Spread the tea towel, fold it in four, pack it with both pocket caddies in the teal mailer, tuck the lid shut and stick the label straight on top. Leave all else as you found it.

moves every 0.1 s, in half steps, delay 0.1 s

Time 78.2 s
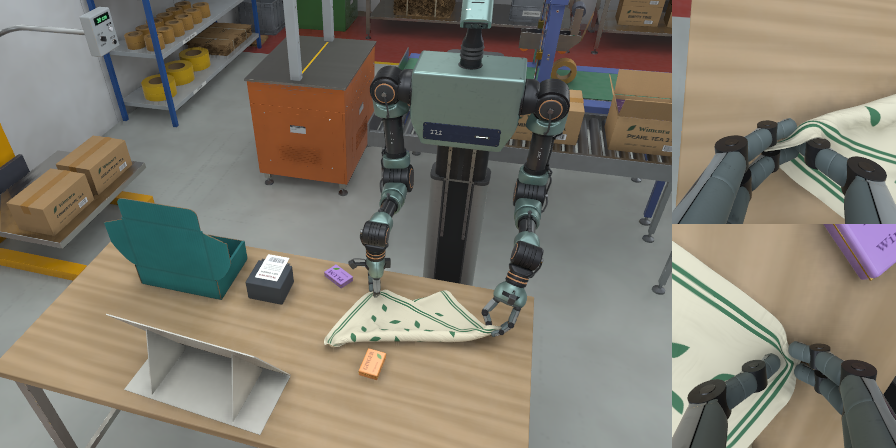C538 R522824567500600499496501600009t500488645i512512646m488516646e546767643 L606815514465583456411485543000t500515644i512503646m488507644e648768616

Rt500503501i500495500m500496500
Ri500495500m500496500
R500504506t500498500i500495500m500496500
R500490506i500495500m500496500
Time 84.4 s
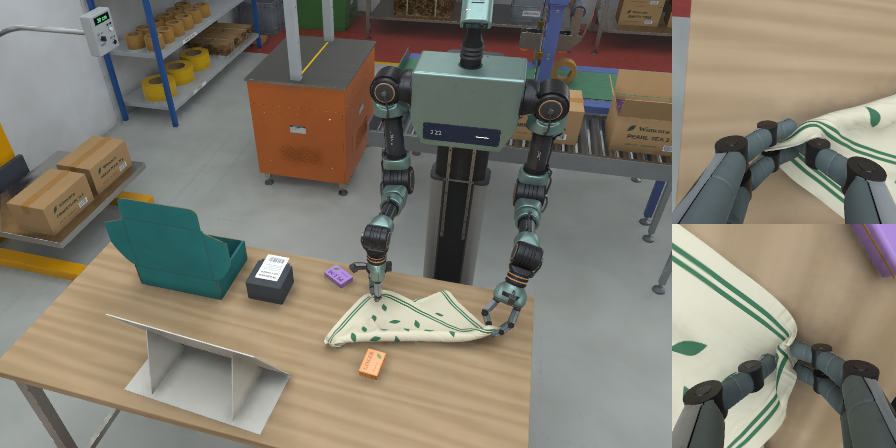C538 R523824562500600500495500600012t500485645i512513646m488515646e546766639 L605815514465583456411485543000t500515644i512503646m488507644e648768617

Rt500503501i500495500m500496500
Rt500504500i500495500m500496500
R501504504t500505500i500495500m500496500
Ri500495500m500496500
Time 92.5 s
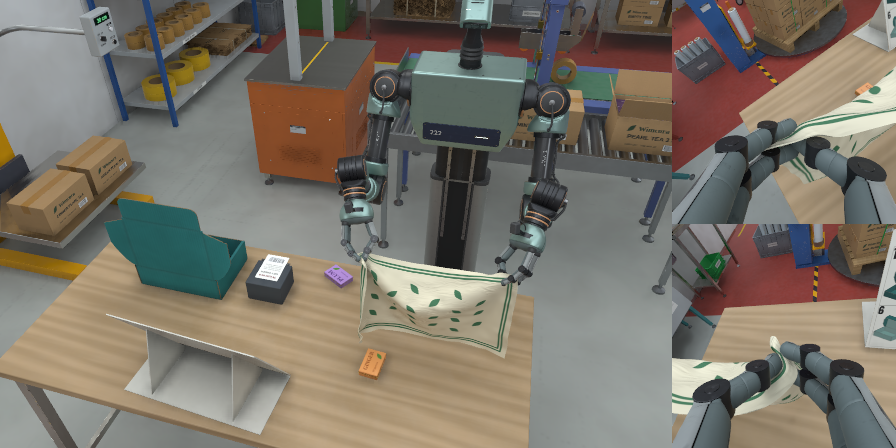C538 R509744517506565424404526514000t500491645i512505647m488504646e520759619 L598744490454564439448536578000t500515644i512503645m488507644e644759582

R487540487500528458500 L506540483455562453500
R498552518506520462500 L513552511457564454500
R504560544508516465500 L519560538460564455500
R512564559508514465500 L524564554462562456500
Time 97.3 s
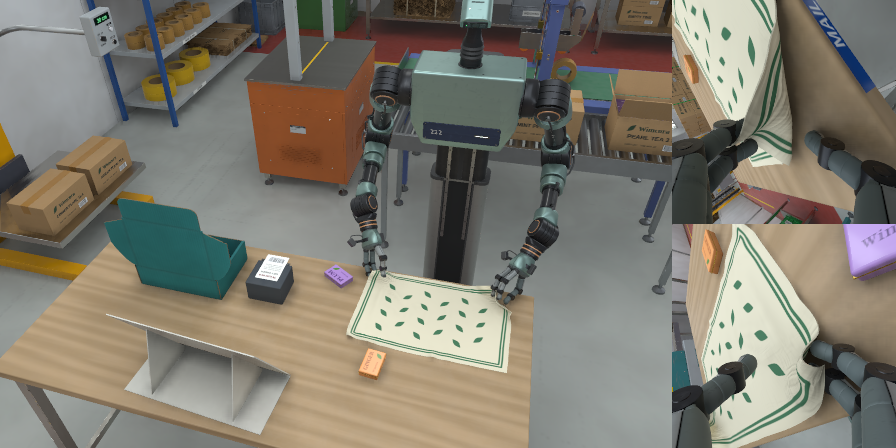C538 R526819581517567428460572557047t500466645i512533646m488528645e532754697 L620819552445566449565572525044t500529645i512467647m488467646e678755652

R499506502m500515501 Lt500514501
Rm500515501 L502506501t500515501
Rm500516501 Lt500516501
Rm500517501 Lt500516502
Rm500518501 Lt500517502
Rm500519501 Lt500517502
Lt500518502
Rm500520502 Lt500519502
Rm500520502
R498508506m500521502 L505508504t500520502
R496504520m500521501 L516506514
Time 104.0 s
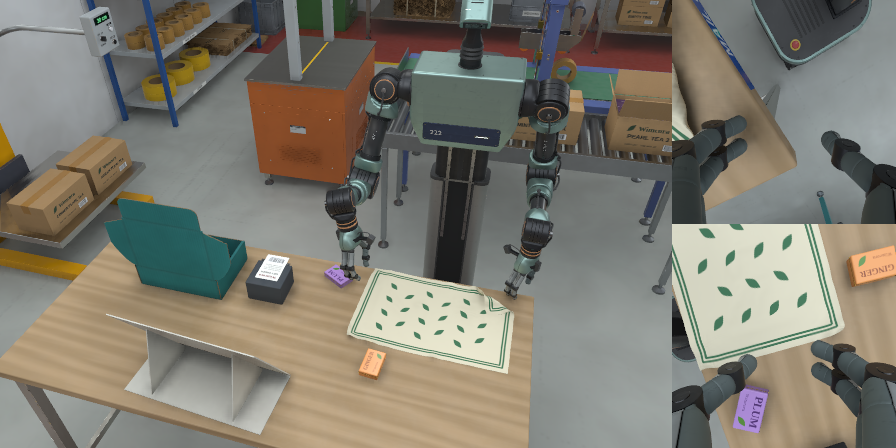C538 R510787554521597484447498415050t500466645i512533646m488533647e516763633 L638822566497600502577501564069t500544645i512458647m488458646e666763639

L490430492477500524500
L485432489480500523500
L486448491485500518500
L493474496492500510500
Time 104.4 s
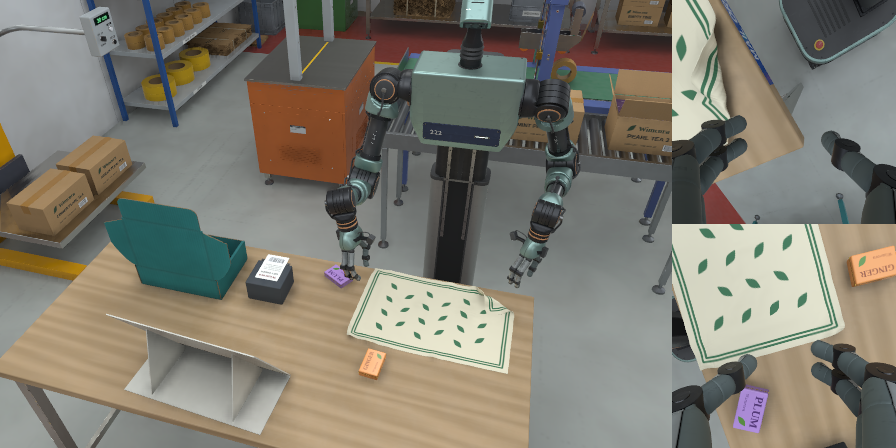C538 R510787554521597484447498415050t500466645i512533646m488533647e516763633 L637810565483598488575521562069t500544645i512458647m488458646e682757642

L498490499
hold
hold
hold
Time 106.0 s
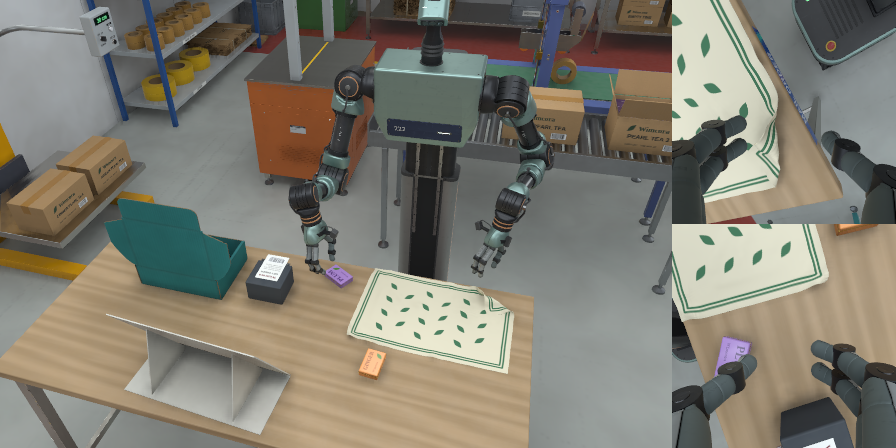C538 R485787561521596484447498415050t500466645i512533646m488533647e491763640 L611806571479597485574526562069t500544645i512458647m488458646e663754649

hold
hold
hold
hold
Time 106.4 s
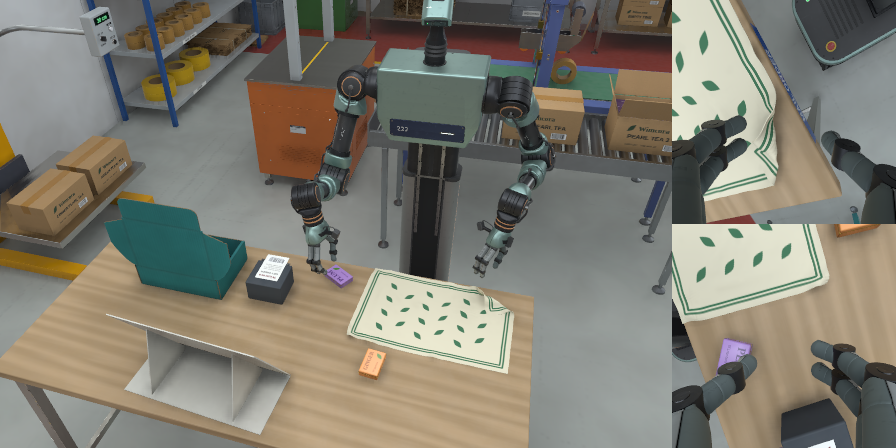C538 R485788561521596484447498415050t500466645i512533646m488533647e491763640 L611806571479597485574526562069t500544645i512458647m488458646e662755649

hold
hold
L496502488502514488500
L488506473504528476500
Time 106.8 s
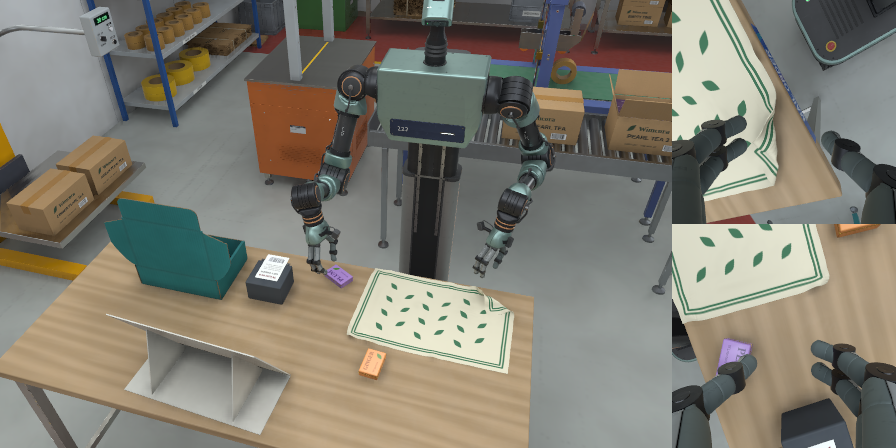C538 R486787561521597485447498415050t500466645i512533646m488533647e491763641 L611807571479597485575525561069t500544645i512458647m488458646e662755649

L481512458508542465500
L477514450512552458500
L478512452516552459500
L482510458517546463500
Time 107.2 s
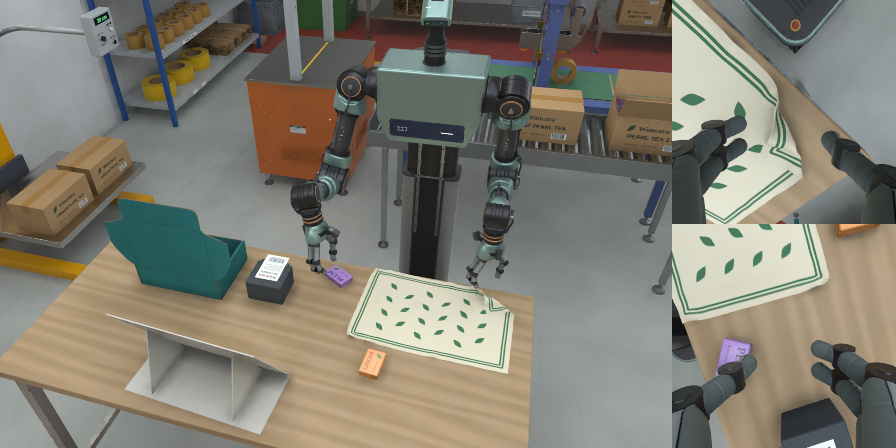C538 R485788561521597485447498415050t500466645i512533646m488533647e491763640 L607810560505600497596496529069t500544645i512458647m488458646e625767637

L487508468513536473500
L492504480508524482500
L497502491503512491500
hold
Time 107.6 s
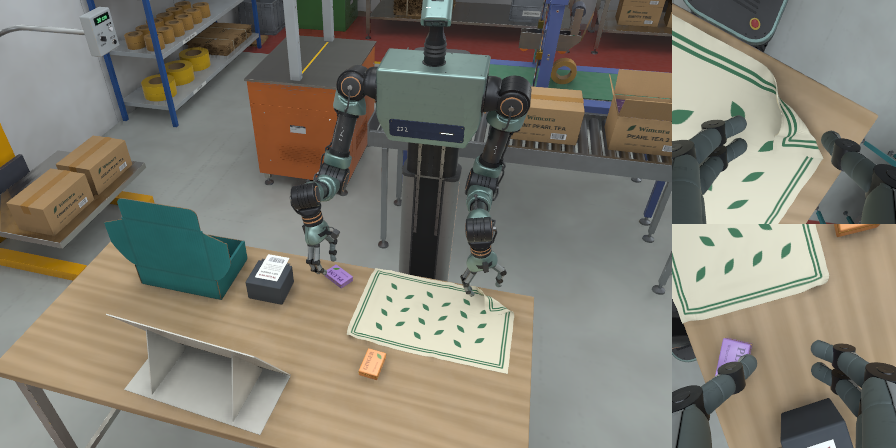C538 R485787561521597484447498415050t500466645i512533646m488533647e491763641 L605811555520598502598480510069t500544645i512458647m488458646e613767631

hold
L501498503500500500500
hold
L501502503
L504516506
L509528511501502498500
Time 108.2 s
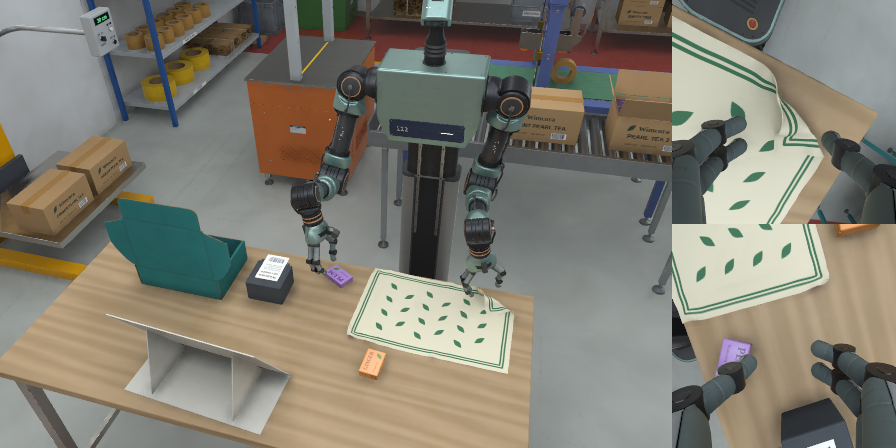C538 R485788561521597485447498415050t500466645i512533646m488533647e491763641 L605811555520598502597480509069t500544645i512458647m488458646e612767631

L514534515
L515530511
L521524507
L526518505500498500500
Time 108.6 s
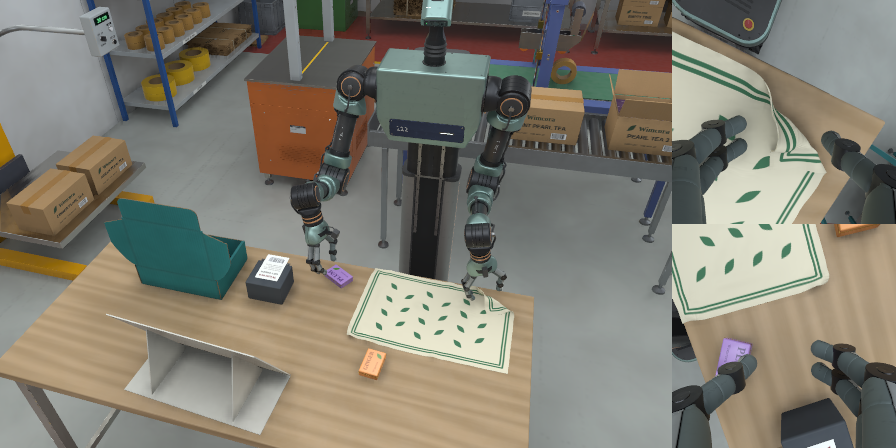C538 R485787561521597484447498415050t500466645i512533646m488533647e491763641 L607818558521598502597479508069t500544645i512458647m488458646e615767633

L528510503
L530504504499496502500
L533498503499494502500
L535498503500494500500
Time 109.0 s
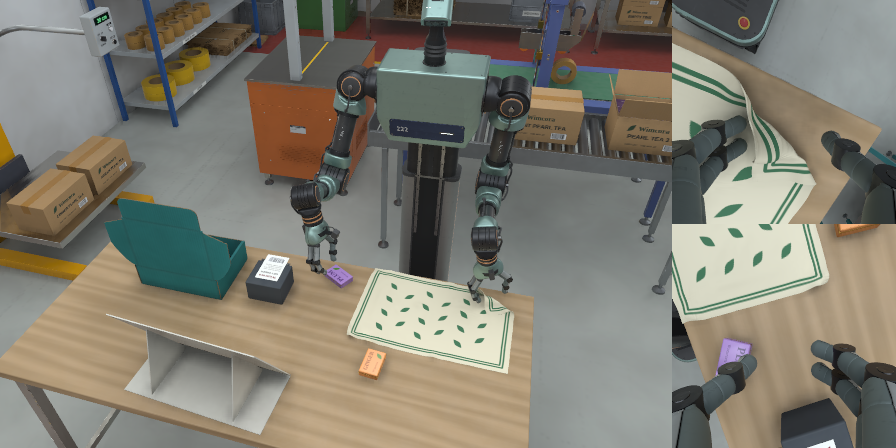C538 R485788561521597485447498415050t500466645i512533646m488533647e491763641 L613821558521598503597479510069t500544645i512458647m488458646e623768633

L534498505500492500500
L532498505500490500500
L532496505500490500500
L533496507500488500500
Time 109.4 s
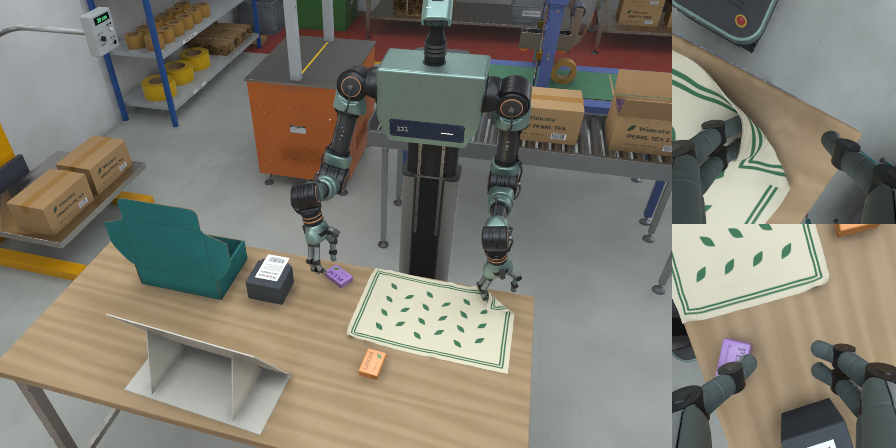C538 R485787561521597484447498415050t500466645i512533646m488533647e491763641 L620821559520598504597479516069t500544645i512458647m488458646e632767632

L533498509500488500500
L533498509499488502500
L533498509499486504500
L532500511498486506500
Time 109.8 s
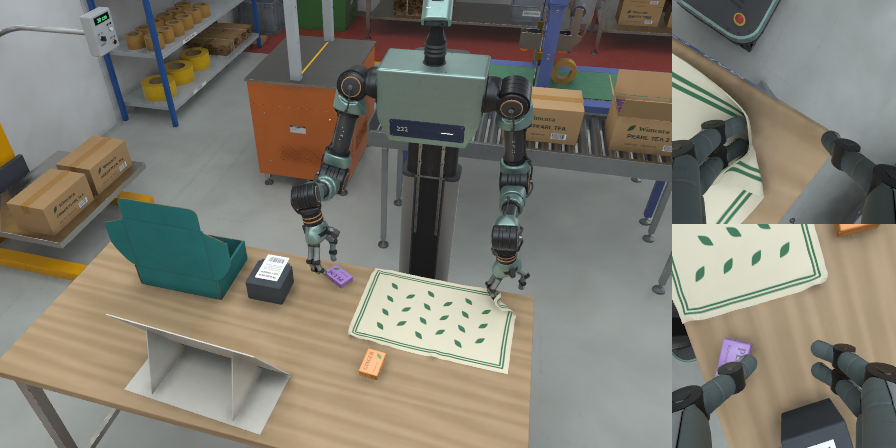C538 R485787561521597484447498415050t500466645i512533646m488533647e491763641 L627821560519598505595480524069t500544645i512457647m488458646e642766632

L532500513498486506500
L532498513498488506500
L530500512499490502500
L529502514500492500500
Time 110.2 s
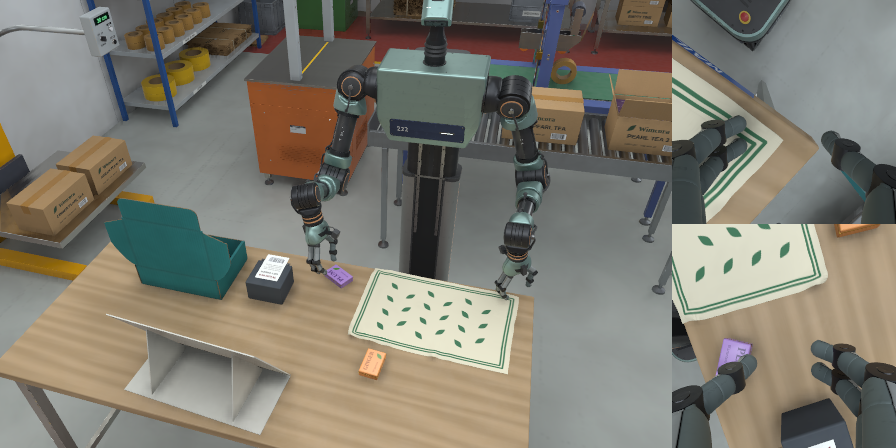C538 R485787561521597485447498415050t500466645i512533646m488533647e491763641 L634821562515599506593484534069t500544645i512457647m488458646e655762633

L528502516500492500500
L530500517500492500500
L529492514500494500500
L527484513500496500500
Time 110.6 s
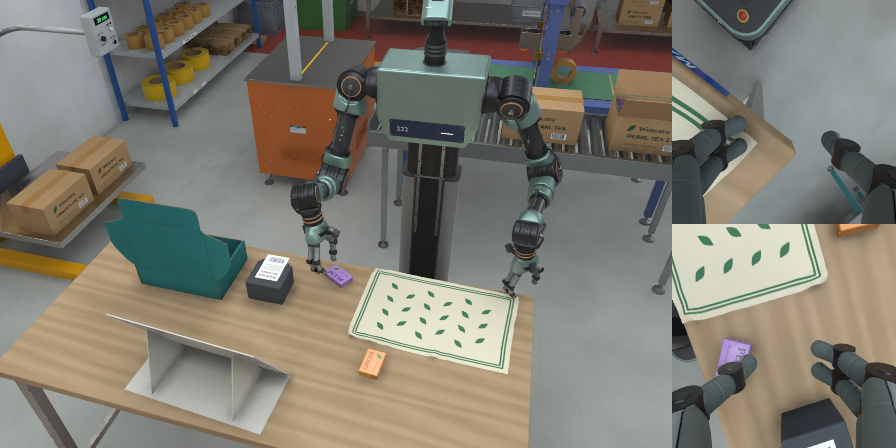C538 R485787561521597485447498415050t500466645i512533646m488533647e491763641 L640821565515599507590484540069t500544645i512457647m488458646e665757633

L520470511501498498500
L507460504501500498500
L478450484499504502500
L450444466498506506500
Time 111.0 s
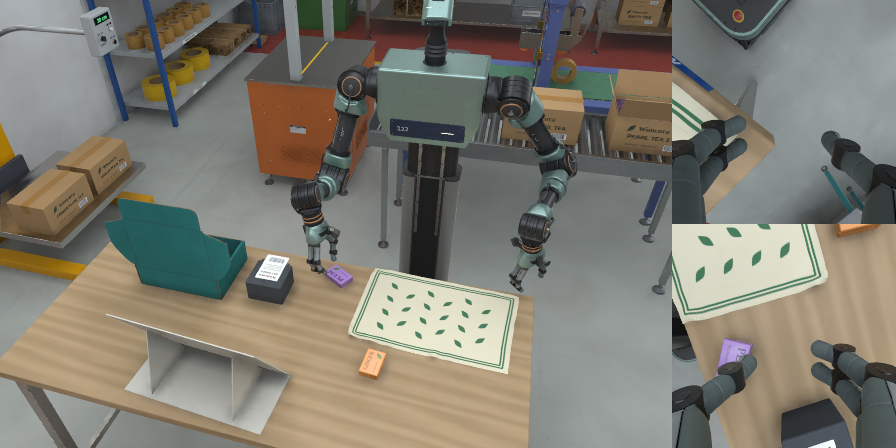C538 R485787561521597484447498415050t500466645i512533646m488533647e491763641 L644816567515599507589483541069t500544645i512457647m488458646e674751632

L432440458496506505500
L434446459496506505500
L446456467498506506500
L465470480499504504500
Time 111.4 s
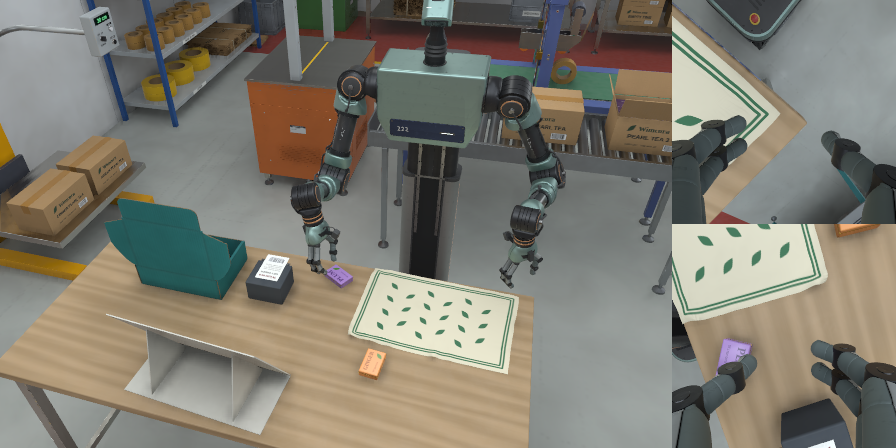C538 R485788561521597485447498415050t500466645i512533646m488533647e491763640 L632804558512599504592488538069t500544645i512457647m488458646e662759625

L484484490499502502500
L496494499
hold
hold
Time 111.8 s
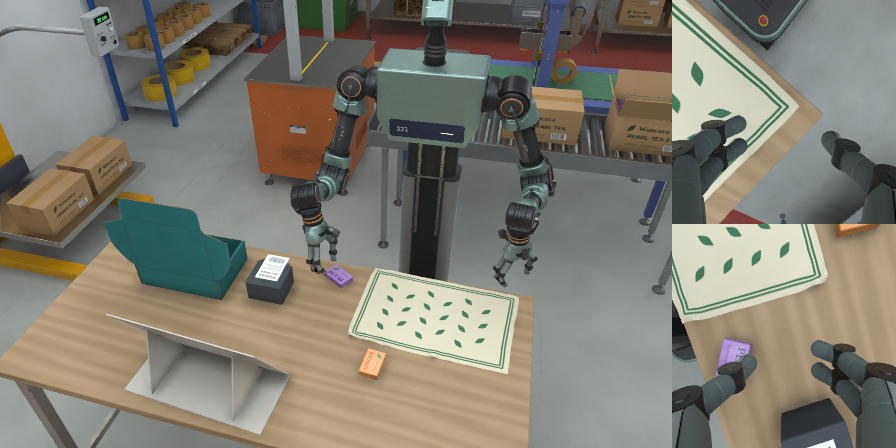C538 R485787561521597484447498415050t500466645i512533646m488533647e491763641 L627800555510599504593490536069t500544645i512457647m488458646e656762622

hold
hold
R498500493497506501500t500499500i500501500m500501500 L484492484491482508500t500495500i500505500m500505500
R497502484496510501500 L466486463485462514500
R496504473497516501500 L450482443483444518500t500495500i500505500m500505500
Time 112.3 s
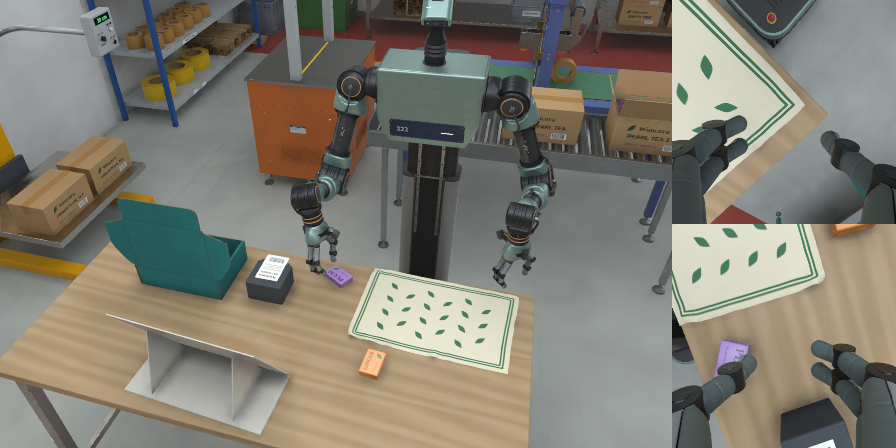C538 R485788560520596483445497417051t500466645i512533646m488534647e491763640 L624799553506600501589494544065t500542645i512459647m488459646e656762621

R494508466501520503500 L437480430485430520500t500495500i500505500m500505500
R494512462503522503500 L429484421487422521500t500498500i500501500m500501500
R491516463503522503500 L429492421491422520500t500494500i500505500m500504500
R493522464507522504500 L429498421497424516500t500498500i500502500m500501500
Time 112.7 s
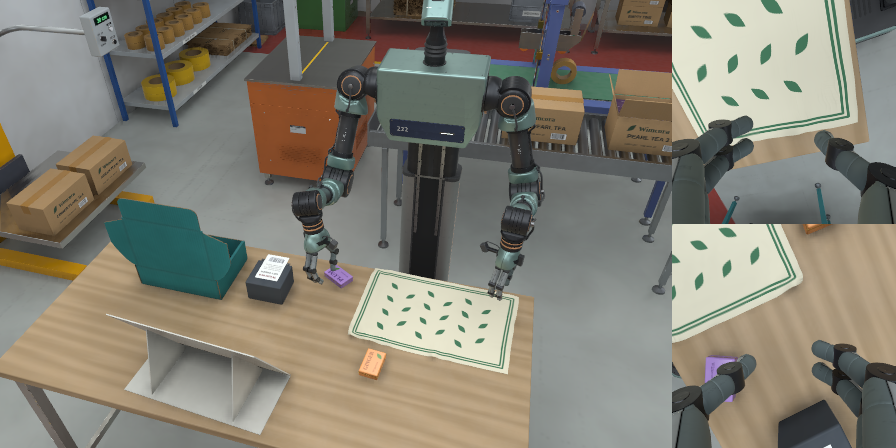C538 R484791551516597482432497427051t500465645i512533646m488534647e495762634 L609796535493599490548512587056t500537645i512464647m488464646e640765611

R494528462511524506500 L428506421504422512500t500494499i500506499m500505500
R496534463514526509500 L426516420511420506500t500501500i500501500m500501500
R496536463516528510500 L431522424515422501500t500501500
R496534467518526510500 L437524430513428498500
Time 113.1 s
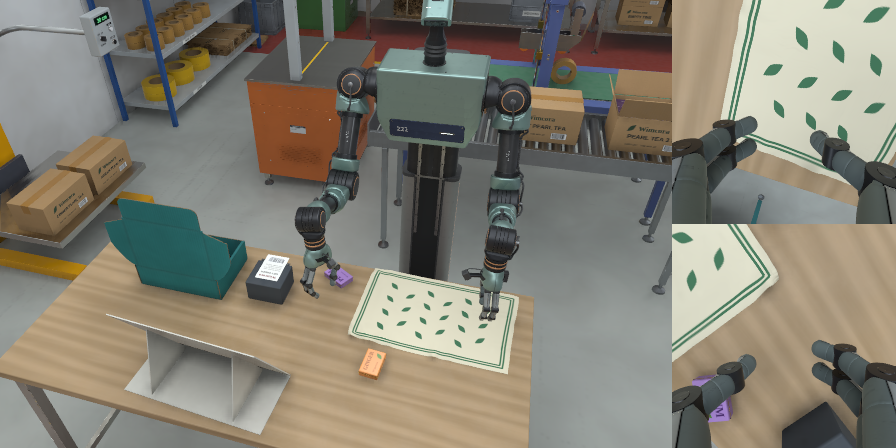C538 R482797544508599488421499439051t500465645i512533646m488534647e499760626 L595799519493599492498508600050t500534645i512467647m488467646e623764599

R497532472516522510500 L446524442512438496500i500499500
R498524480512516508500 L458520456510452495500
R498516487508512507500 L472514470506466494500
R499506496505506504500 L487506487503482497500
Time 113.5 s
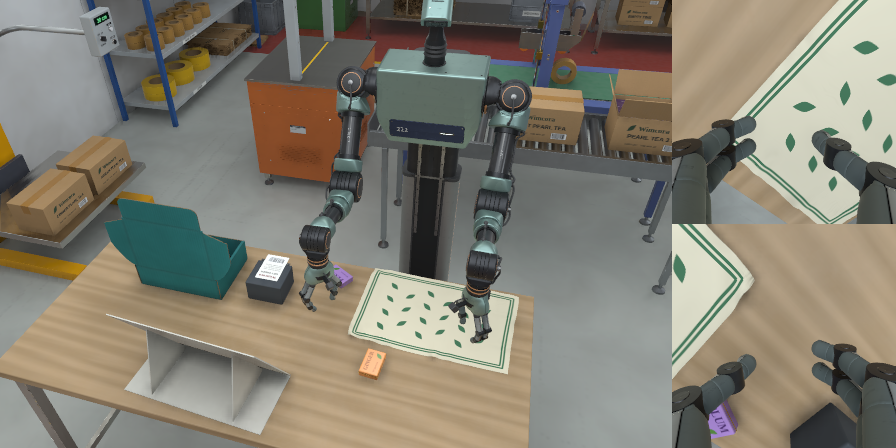C538 R481804538501600499412500452051t500465645i512533646m488534647e502754615 L584804506500600500456500590052t500535645i512466647m488466646e608753582

hold
L501498503
R501498503
B500501500
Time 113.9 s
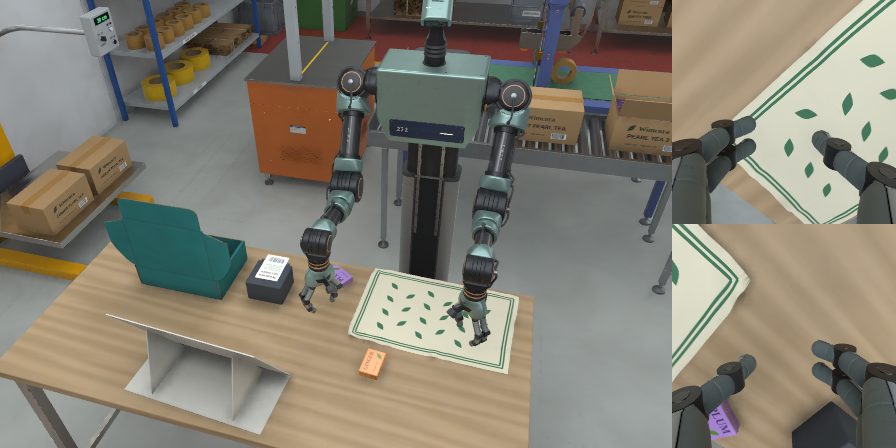C538 R481804537500600500412500453051t500465645i512533646m488534647e502754614 L583805506500600501453499588052t500535645i512466647m488466646e608753581

B502509500
B505524499
L506500500500500500500 B508539499
B510547499
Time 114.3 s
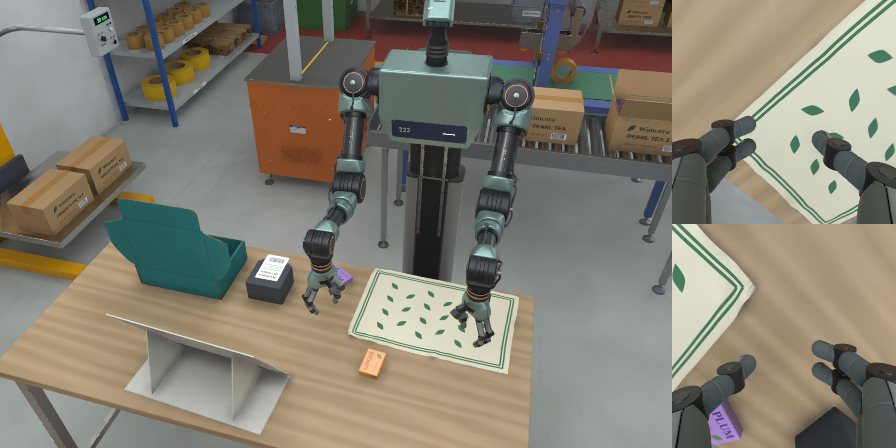C538 R487805534501600500412501453051t500465645i512533646m488534647e510753610 L589804502501600500454500589052t500535645i512466647m488466646e615753577

B510547499
L502498501 B509541499
B506525500
B502509500
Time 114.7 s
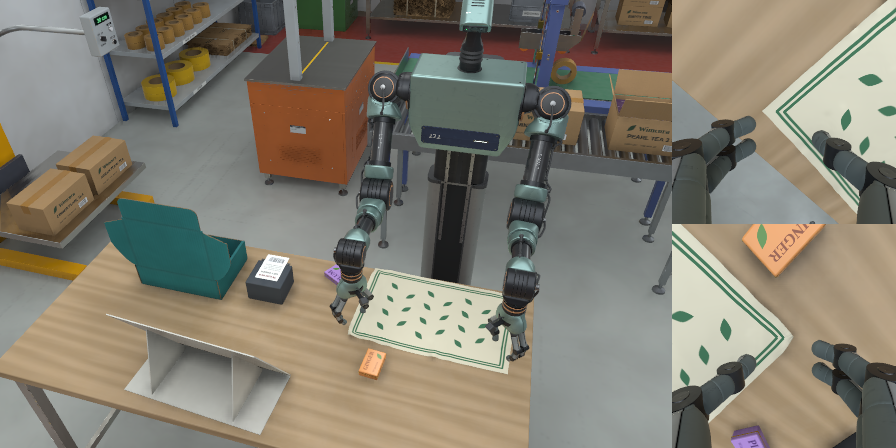C538 R505804524500600500412500453051t500465645i512533646m488534647e523753603 L607805493499600501454499589052t500535645i512466647m488466646e628753570

hold
hold
hold
hold
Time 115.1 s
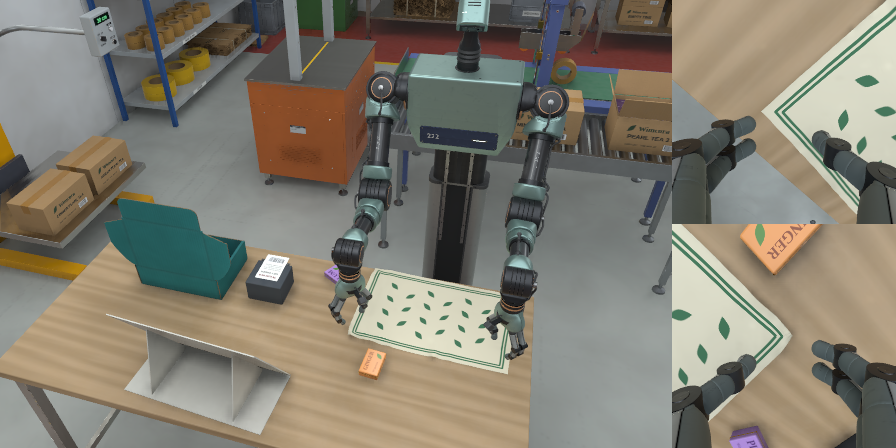C538 R502805526501600500411500454051t500465645i512533646m488534647e525754602 L604804494500600500454500589052t500535645i512466647m488466646e630753569

hold
hold
hold
hold
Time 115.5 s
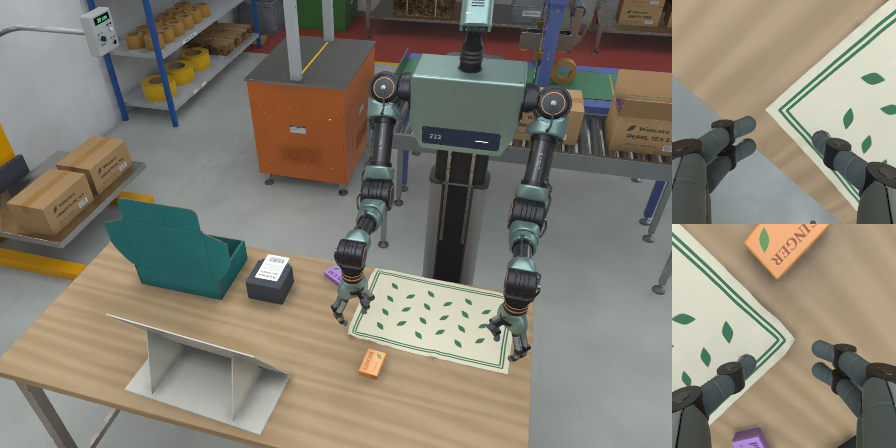C538 R504805525500600500412500453051t500465645i512533646m488534647e525753602 L606805493500600500454499589052t500535645i512466647m488466646e630753569

hold
R502524507500502500500 L502524501500502500500
R505550510 L504550501
R506558513500504500500 L504556501498502499500
